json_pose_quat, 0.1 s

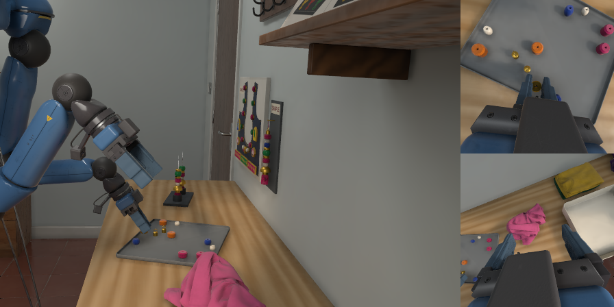R 536 -230 315, 70 0 -71, 0 -100 0, 94. L 433 227 43, 56 9 -82, 16 -99 0, 21. Camera 720 -1113 515, -2 99 -16, 100 3 5
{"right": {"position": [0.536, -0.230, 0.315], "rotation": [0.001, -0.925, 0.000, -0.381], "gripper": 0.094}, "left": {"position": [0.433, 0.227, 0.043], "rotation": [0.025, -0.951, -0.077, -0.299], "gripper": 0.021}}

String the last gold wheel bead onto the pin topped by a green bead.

{"right": {"position": [0.536, -0.230, 0.316]}, "left": {"position": [0.435, 0.251, 0.077], "gripper": 0.000}}
